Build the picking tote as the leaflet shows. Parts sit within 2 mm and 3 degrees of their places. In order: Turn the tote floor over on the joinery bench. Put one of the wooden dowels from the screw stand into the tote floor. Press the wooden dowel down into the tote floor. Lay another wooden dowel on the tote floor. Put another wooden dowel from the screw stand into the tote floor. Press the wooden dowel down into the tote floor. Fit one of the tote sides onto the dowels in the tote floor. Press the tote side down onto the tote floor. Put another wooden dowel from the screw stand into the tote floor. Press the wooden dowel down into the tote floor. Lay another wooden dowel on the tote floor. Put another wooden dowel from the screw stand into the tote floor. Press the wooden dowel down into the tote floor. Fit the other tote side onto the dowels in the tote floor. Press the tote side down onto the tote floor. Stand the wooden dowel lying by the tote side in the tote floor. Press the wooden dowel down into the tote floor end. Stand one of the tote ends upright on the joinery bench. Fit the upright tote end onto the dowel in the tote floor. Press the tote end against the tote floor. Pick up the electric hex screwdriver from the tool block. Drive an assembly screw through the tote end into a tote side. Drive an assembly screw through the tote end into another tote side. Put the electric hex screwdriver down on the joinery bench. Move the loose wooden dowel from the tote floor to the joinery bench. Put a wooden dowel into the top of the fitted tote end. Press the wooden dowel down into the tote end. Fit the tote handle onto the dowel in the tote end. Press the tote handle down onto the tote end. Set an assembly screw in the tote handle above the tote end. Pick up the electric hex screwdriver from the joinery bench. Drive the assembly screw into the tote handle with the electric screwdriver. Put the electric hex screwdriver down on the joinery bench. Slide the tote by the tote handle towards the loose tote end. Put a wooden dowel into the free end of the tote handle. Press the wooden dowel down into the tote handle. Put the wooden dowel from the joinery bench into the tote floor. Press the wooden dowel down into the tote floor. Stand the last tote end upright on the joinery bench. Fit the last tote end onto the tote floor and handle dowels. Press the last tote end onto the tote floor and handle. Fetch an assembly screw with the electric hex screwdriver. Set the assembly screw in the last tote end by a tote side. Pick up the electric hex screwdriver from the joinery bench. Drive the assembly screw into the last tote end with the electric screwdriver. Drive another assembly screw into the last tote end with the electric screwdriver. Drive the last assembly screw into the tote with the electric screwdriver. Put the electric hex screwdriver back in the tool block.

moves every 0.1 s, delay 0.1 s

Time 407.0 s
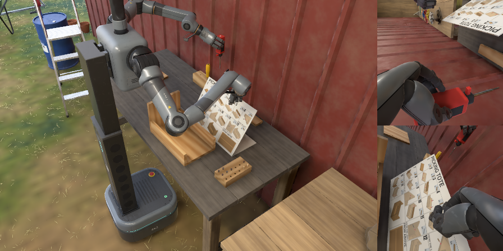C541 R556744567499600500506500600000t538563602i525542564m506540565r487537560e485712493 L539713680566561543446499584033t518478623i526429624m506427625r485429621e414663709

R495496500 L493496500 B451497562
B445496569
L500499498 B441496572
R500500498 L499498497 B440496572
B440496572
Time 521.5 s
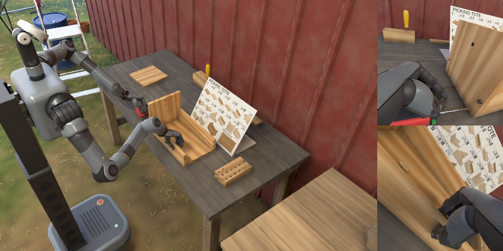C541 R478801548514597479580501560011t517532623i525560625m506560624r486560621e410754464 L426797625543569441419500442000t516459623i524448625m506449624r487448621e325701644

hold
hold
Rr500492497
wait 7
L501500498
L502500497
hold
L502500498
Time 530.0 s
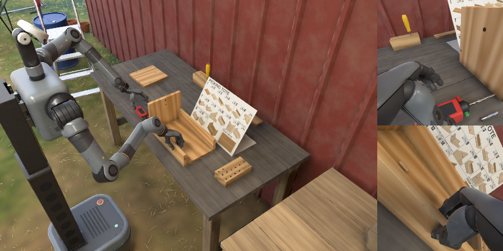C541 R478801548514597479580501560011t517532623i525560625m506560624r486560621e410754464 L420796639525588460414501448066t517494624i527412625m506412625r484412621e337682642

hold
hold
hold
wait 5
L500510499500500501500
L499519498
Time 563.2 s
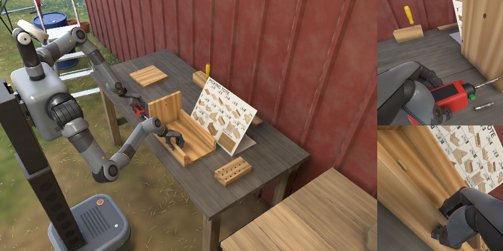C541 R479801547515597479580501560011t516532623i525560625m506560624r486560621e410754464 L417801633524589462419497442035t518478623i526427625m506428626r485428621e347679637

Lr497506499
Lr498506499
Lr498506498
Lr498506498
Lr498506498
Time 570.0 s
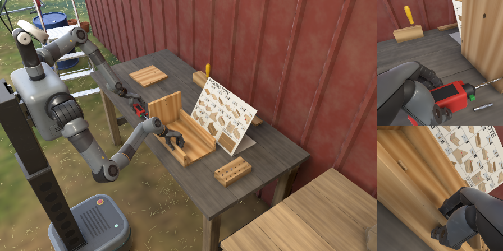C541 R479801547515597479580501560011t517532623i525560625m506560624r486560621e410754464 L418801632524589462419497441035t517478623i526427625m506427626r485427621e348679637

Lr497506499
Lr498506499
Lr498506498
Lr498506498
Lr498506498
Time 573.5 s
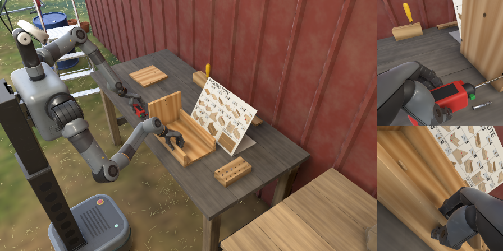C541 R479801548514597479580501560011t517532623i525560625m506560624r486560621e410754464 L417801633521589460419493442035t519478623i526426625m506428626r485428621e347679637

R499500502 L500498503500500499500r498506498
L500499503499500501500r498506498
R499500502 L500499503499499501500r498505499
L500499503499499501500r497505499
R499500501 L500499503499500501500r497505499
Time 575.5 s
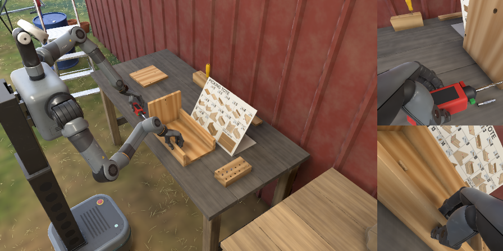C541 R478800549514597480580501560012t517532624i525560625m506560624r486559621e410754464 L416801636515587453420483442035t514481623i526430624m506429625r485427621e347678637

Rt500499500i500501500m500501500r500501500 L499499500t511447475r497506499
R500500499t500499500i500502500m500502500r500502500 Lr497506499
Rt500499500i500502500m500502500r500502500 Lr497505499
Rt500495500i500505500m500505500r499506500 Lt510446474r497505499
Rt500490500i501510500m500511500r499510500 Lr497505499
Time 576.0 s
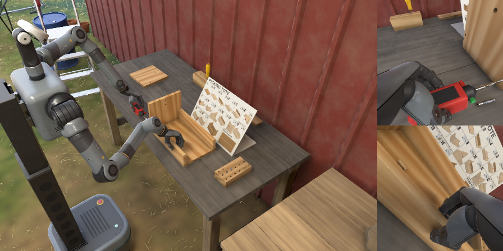C541 R478801548514597479580501560018t517529624i525563625m506563625r486562621e410754464 L416801636515587453420483442035t515481624i526430624m506429625r485428620e347678637

Rt500488500i501512500m500514500r499512500 Lr497504499
Rt500492500m500509500r499509500 Lr497504499
Lr497504500
Rt499499500 Lr497504500
Lr497504500
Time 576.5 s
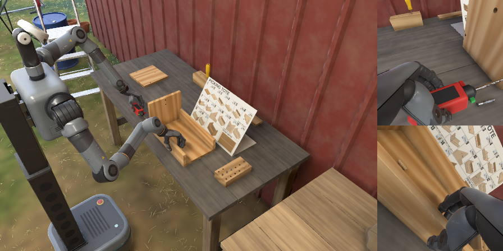C541 R478801548514597479580501560043t517517624i526576625m506576625r485576621e410754464 L416801636515587453420483442035t516481624i526430624m506429625r485428621e347678637

Lr497505499
R499497500t500501500 Lr497505499
R498487502 Lt510446474r497505499
R496477505 Lr497504499
R495472506 Lr497504499
R496473505 Lr497504500
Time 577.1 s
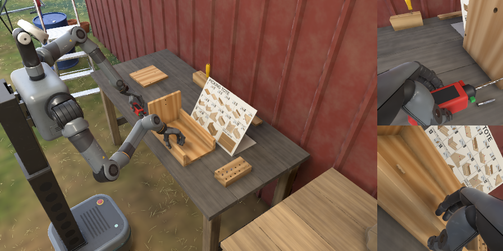C541 R477794550514597480580501560042t517518624i526576625m506576625r485576621e411754465 L416801636515587453420483442035t517481624i526430624m506429624r485429620e347678637

R498483503 Lm500520492r497503500
R499494501 Lr497504500
Lr497504499
Lr497504499
R500498499501499500500 L496498502r497504499
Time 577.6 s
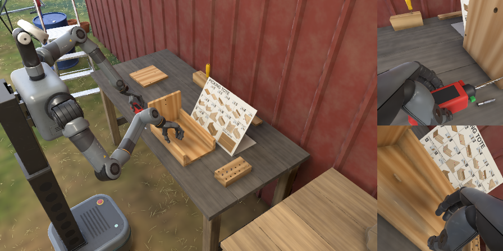C541 R476788551514597479580501560042t517518624i526576625m506576625r485576621e412754466 L415802636515587453420483442035t517481624i526430624m506430624r485429621e347678637

R501488492503493501500 L481494513501501497500r497504500
R503476485506487501500 L465490525503502494500r497503500
R502469483508484501500 L457488530503502492500r497504500
R502469483508484501500 L456489529502502493500m500519492r498504499
R503475485506487501500 L464491524502502494500r498504499
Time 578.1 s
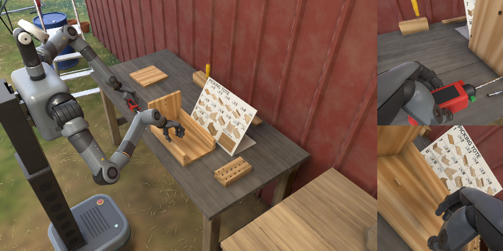C541 R478779546515598490569497572042t517518624i526576625m506576625r485576621e412750456 L404798645520588456418490444035t518481624i526430624m506430624r485429621e328679644

R503481488505490501500 L473492519502501495500r498504499
R504485490504491501500 L478494516502501496500r497504499
R503485490504491501500 L478494516502501496500r497504500
R502484490504491501500e501493493 L477494516501501496500r497504500e452526489
R501484491504492500500e502487486 L478492516501501496500r497504499e461521488
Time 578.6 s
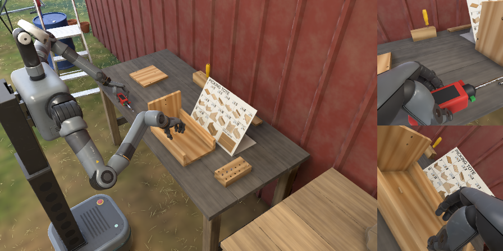C541 R479769540515599503553490584042t517518624i526576625m506576625r485576621e413743445 L388795656526588459416500446035t518481624i526430624m506430624r485430620e296689644

R502486491504493500500 L480492515501501496500r498504499e469517488
R503484489504491501500 L478492517502501495500r498504499e473514488
R504479486506488502500 L471490523502501494500r497504499
R505474484507485501500 L464488528503502493500r497504499
R504471483507484501500 L459487530503502492500r497504500e472518482
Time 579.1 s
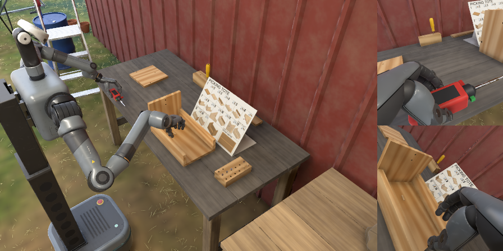C541 R481759535512598514537483591042t517518624i526576625m506576625r485576621e414735437 L374791666532587462415508448035t518481624i526430624m506430624r485430620e279697637

R504470482508484502500 L458488531503502492500r497503500e473522480
R504471482508484502500 L457489530504501493500r497504500e477524480
R504475485507486502500 L461488527504501494500r498504499e482522481
R503485492504491501500 L462488523504500496500m500519493r498504499e485517483
L465488518504498499500r498504499e486510486
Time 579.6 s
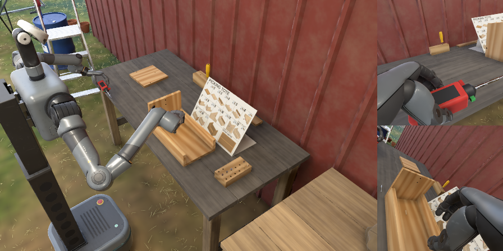C541 R483743526504595530510470595042t517518624i526576625m506576625r485576621e416730435 L351786682541585467415522452035t518481624i526430624m506430624r485430621e265708626

L468489513504497501500r497504499e485500487
L470488507504495503500t507446473r497504499e483490488
R500500499 L472488501505494505500r497504499e480482486
L475488496505492507500r497504500e479476485
L478489491506491509500r497504500
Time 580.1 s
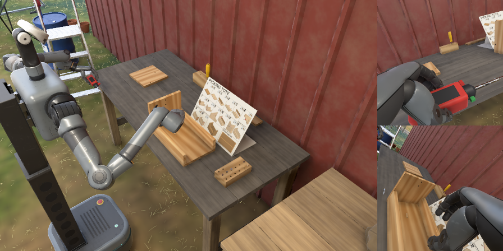C541 R483742526502595531507469595042t517518624i526576625m506576625r485576621e417730435 L333780688540588477418524448035t517481624i526430624m506430625r485429620e256706618

L480489487506490511500r497504499e483454487
L481490483504489513500r498505499e489451489
L485492480502490512500r498505499e491462487
L490494481501493509500r498504499e486490480
L491495484500495507500r498504499e484508477
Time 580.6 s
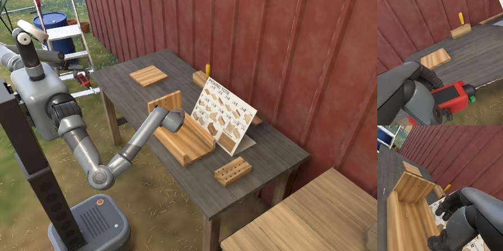C541 R483742526502595531508469595042t517518624i526576625m506576625r485576621e417730435 L322775681524597491425512435035t517481624i526430624m506430625r485429621e248684610

L491496486498496506500r498504499e487511480
L492498486495497506500r497504499e492509487
L496500486492499504500r497504499e494511490
L499502485490502501500r497504499e497516494
L501504486488504499500r497504499e499520497
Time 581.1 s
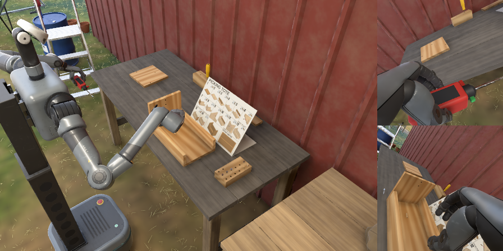C541 R483742526503595531508469595042t517518624i526576625m506576625r485576621e417730435 L318774673514598485429500430035t517481624i526430624m506430625r485429620e242689601

L502505486485506498500t509446473r497504500e503523503
L503507485483507497500r497504500e505528504
L504507485483507497500r497504499e507529505
L504504489488505498500r498505499
Lr498504499
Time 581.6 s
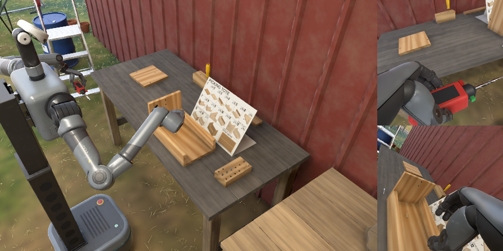C541 R483742526502595531508469595042t517518624i526576625m506576625r485576621e417730435 L319778664515589458421484440035t518481624i526430624m506430625r485429621e244703602

L500499499499500500500r497504499
Lr497504499
Lr497504500
Lr497504500 B502500495
Lr497504499 B508500484
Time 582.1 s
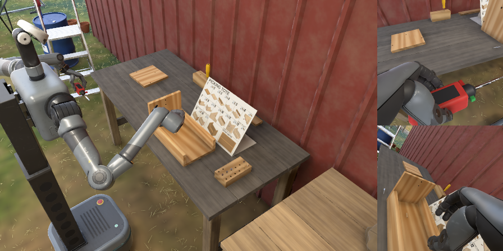C541 R483742526502595531508469595042t517518624i526576625m506576625r485576621e417730435 L320778662514587453420482442035t518481624i526430624m506430625r485429620e244704603

Lr498505499 B515500468
R503502499 L504499501r498504499 B521499453
Lr497504499 B527498441
Lr497504499 B531498433
L502499499r497504499 B533498430
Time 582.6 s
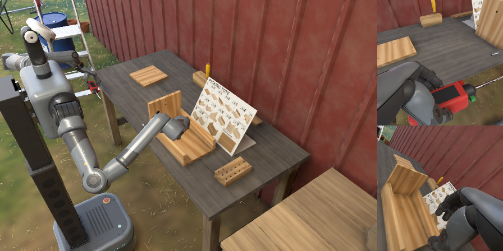C541 R490742511507595530520469593042t517518624i526576625m506576625r485576621e413730430 L346778668509587452413483453035t518481624i526430624m506430625r485429621e264704618

R500500498 Lt507446474r497504499 B535497427
R499499498500501500500 Lr497504500 B534497427
R500500499 Lr497504500 B532498433
L500498499r497504499 B529498443
Lr498505499 B524498451
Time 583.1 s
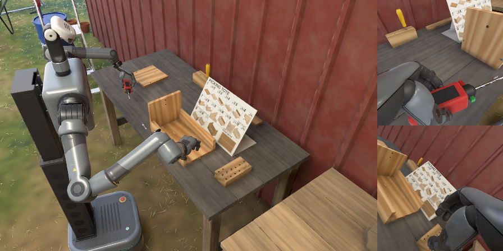C541 R499743475515595527546469583042t517518624i526576625m506576625r485576621e400730420 L407778667494587451404482480035t517481624i526430624m506429625r485429621e317704645

R498499500 L498498500r498505499 B518499461
Lr497504499 B511499478
R498498501 L496498501r497505499 B505499493
R498498502500499500500 Lr497504499
Lr497504499
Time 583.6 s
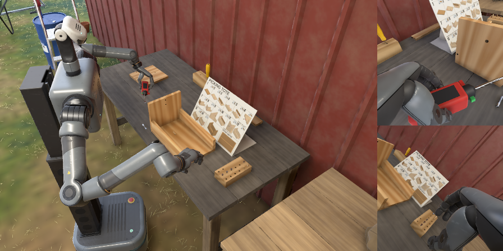C541 R500743463517595525555469578042t517518624i526576625m506576625r485576621e397730418 L427778663489587453402482490035t517481624i526430624m506429625r485429621e332704649

Lr497504499
Lr497504499
Lr497504499
Lr497504500
L499499500r497504500
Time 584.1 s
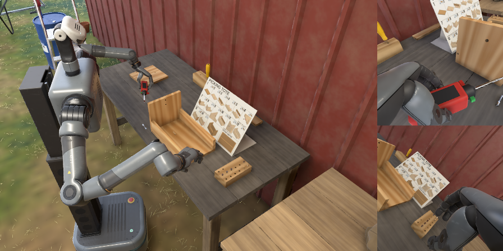C541 R500742464517595526554469579042t517518624i526576625m506576625r485576621e398730418 L426778663489587452402482490035t517481624i526430624m506429625r485429620e331704649

Lr497504499
Lr498505499
Lr498505499 B500500500
R500505499e500505500 L500504500r497504499e500505500
R500513500e500513500 L500512500r497504499e500513500
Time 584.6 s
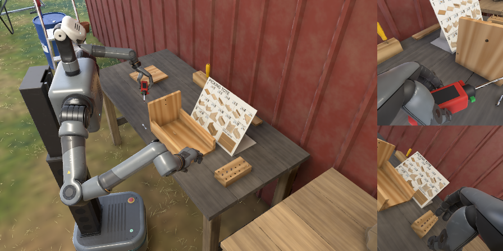C541 R500742463517595525554469578042t517518624i526576625m506576625r485576621e397730418 L426778663489587452402482490035t517481624i526430624m506429625r485429621e331704649

R500521500e500520500 L500519500r497504499e500519500
R500525500e499523501 L500523500r497504499e501522500
R500525500e499522501 L500524500t509446473r497504500e501522500
R500521499e499520500 L500521500r497504500e500521500
R499518499e500519499 L500517500r497504499e500519500
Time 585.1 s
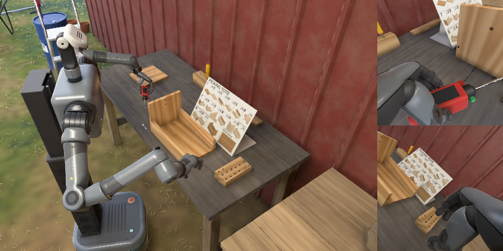C541 R500754464517595526554469578042t517518624i526576625m506576625r485576621e397740418 L426789663489587452402482490035t517481624i526430624m506429625r485429620e332714649

R499513499e501518499 L500512500r498505499e498517500
Lm500519493r498505499
R500500500 Lr497504499
R500500500 Lr497504499
Lr497504499
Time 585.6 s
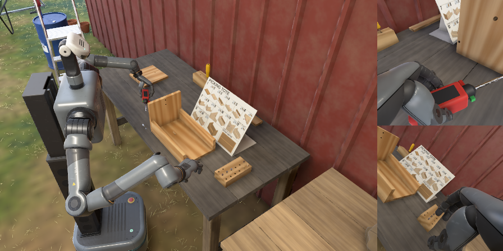C541 R500759463517595525554469578042t517518624i526576625m506576625r485576621e397747418 L426794663489587452402482490035t518481624i526430624m506430625r485429621e331720649

Lt508446473r497504500
Lr497504500e499503499
Lr497504499e497517494
L500499499r498505499e496530489
Lr498505499e497535486
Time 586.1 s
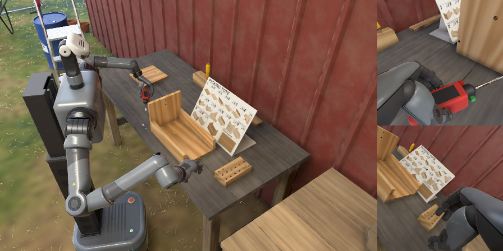C541 R500759463517595526554469578042t517518624i526576625m506576625r485576621e397747418 L426795663489587452402482490035t517481624i526430624m506429625r485429621e331724648

Lr498504499e500537484
Lr498504499e503537483
Lr498504499e506535483
Lr497504499e506523489
L501499499r497504499
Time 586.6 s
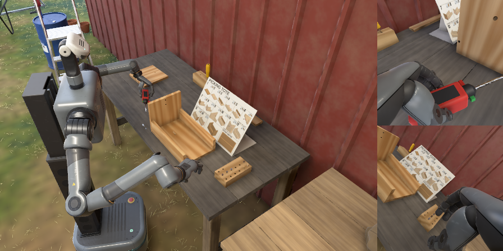C541 R500759463517595525554469578042t517518624i526576625m506576625r485576621e398747418 L426795663490587452402482489035t517481624i526430624m506430625r485429621e331743639

Lr497504499
Lr497504499
Lr497504500
L501497499r497504500
L510482495501502499500r497504499
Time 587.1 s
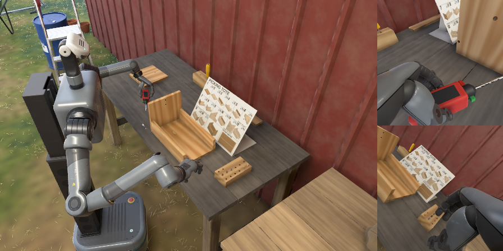C541 R500759463517595525554469578042t517518624i526576625m506576625r485576621e398747418 L426795663489587452402482489035t517481624i526430624m506429625r485429621e332745638

L520464489503503497500r498505499
L526455485504503496500r498505499
L526455484504503496500r498504499
L526454485504504497500r498504499
L526454486504504497500r498504499
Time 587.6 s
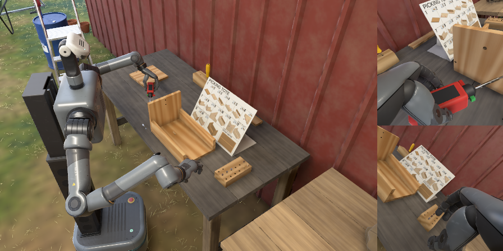C541 R500759463517595526554469578042t517518624i526576625m506576625r485576621e398747418 L438775656492591458401488494035t518481624i526430624m506430625r485429621e335743642

L526455486504503496500r497504499
L526456485503503496500t507446473r497504499
L526455485503504496500r497504499
L526454485504504496500r497504499e524480517
L526455485504503496500t508446473r497504499
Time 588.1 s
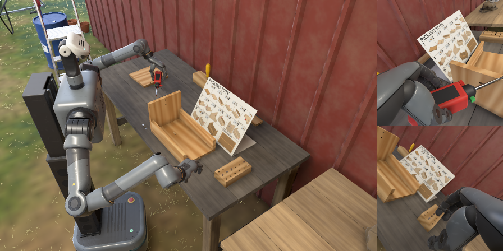C541 R500759463517595525554469578042t517518624i526576625m506576625r485576621e397747418 L454748648496594467400496501035t517481624i526430624m506429625r485429620e349734653

L526455485504503496500r497504499
L526456485504503496500r497504500
L526456484504504496500r497504500
L526460482504504496500r497504499
L526463480505504495500r498505499e523464507
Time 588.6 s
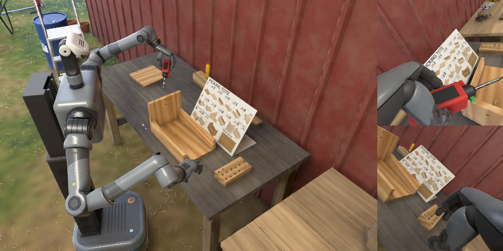C541 R500759463517595525554469578042t517518624i526576625m506576625r485576621e397747418 L467727640499597474400501507035t517481624i526430624m506429625r485429621e361723659

L527468476506505494500r497505499e520462505
L528474472506506493500r497504499e518462502
L529479468507507493500r497505499e521462499
L529482467507507492500r497504499e527477498
L530487464508507491500r497504499e534501499
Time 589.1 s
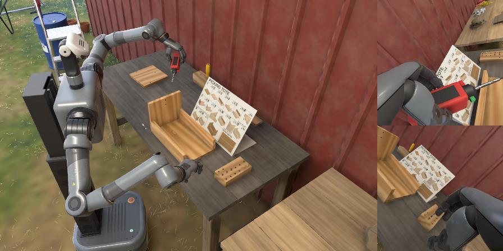C541 R500759463517595525554469578042t517518624i526576625m506576625r485576621e397747418 L483713626507599486402510519035t517481624i526430624m506429625r485429621e373701661

L530493460509508491500r497504499
L531497456509509490500r497504499
L531499454510510490500r497504499
L531500452510510490500r497504500
L531500452510510490500t509446473r497504500
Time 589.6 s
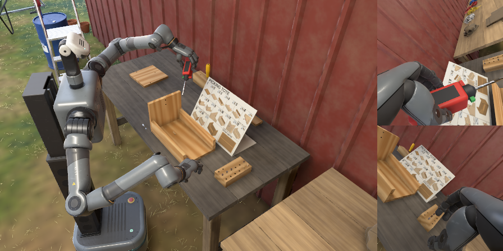C541 R500759463517595525554469578042t517518624i526576625m506576625r485576621e397747418 L500710605523597501409521537035t517481624i526430624m506429625r485429620e396705659

L530500453510510490500r497504499
L530500454510510490500r498505499
L530500453510510490500m500518493r497505499
L530501453510510490500r497504499
L530501454510510489500r497504499
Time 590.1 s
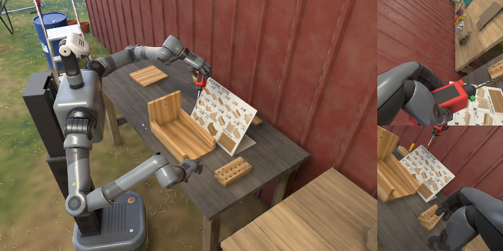C541 R500759463517595525554469578042t517518624i526576625m506576625r485576621e397747418 L518710582540591514422526556035t518481624i526430624m506430625r485429621e419710647

L530501453511510489500r497504499
L529501454511510490500t507446473r497504500
L528502454510510490500r497504500
L526506455509510490500r497504499
L522510457509510491500r498505499
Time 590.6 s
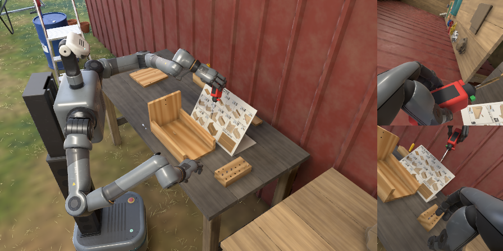C541 R500759463517595525554469578042t517518624i526576625m506576625r485576621e397747418 L536711558558578522438526574035t518481624i526430624m506430625r485429621e436710630

L518514458509509491500r498505499e515502472
L515518460509509491500r498504499
L511524461508508492500r498504499
L508528462508508492500r498504499
L504534463508508492500r498504499
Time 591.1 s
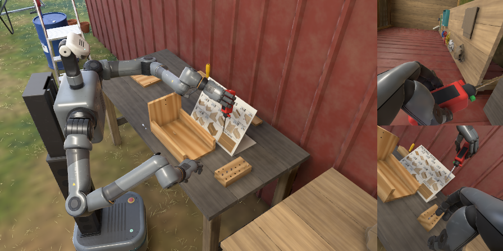C541 R500759463517595525554469578042t517518624i526576625m506576625r485576621e397747418 L546720537572565524453521586035t518481624i526430624m506430625r485429621e444712615

L500538465507508493500r498504499
L497542466507507494500r498504499
L495544467506506494500r497504499
L494544467506507493500r497504499
L494544468507507493500r497504499
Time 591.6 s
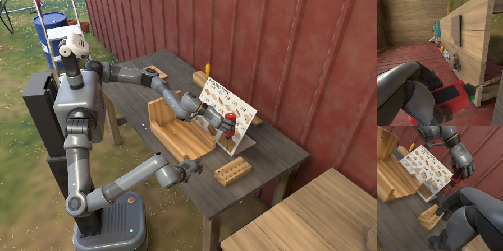C541 R500759463517595525554469578042t517518624i526576625m506576625r485576621e397747418 L547742519582552522466513593035t518481624i526429624m506430625r485429621e445723602

L495543469507506494500r497504499
L495541471506506495500r497504499
L496526481503504496500r497504500
L498509494r497504500
L499500501500500500500r497504499
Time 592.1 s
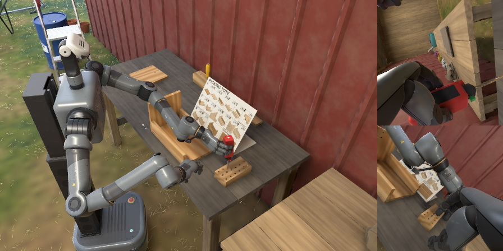C541 R500759463517595526554469578042t517518624i526576625m506576625r485576621e397747418 L545761505589542519476507597035t518481624i526429624m506429625r485429621e442736589

Lr498505499
L499498500r498505499
Lr498504499
Lr498504499
Lr498504499
